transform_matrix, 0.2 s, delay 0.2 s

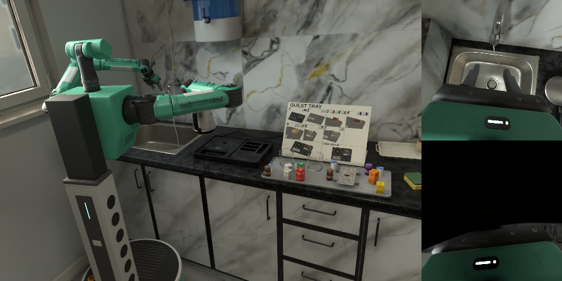R 571 -305 200, 35 -3 -94, -10 -99 -1, 29. L 751 30 332, 58 -1 -81, -22 -96 -14, 56. Base. Camera -1145 -949 804, 87 29 -39, 28 -96 -10
right matrix: 0.931 -0.102 0.350 0.571 -0.099 -0.995 -0.026 -0.305 0.351 -0.011 -0.936 0.200; gripper: 0.029
left matrix: 0.784 -0.221 0.580 0.751 -0.264 -0.965 -0.011 0.030 0.562 -0.144 -0.815 0.332; gripper: 0.056
base: 0.000 0.000 0.000

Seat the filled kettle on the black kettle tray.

right matrix: 0.850 -0.396 0.348 0.549 -0.374 -0.918 -0.132 -0.338 0.372 -0.018 -0.928 0.207; gripper: 0.000
left matrix: 0.784 -0.221 0.580 0.750 -0.263 -0.965 -0.011 0.030 0.562 -0.144 -0.814 0.333
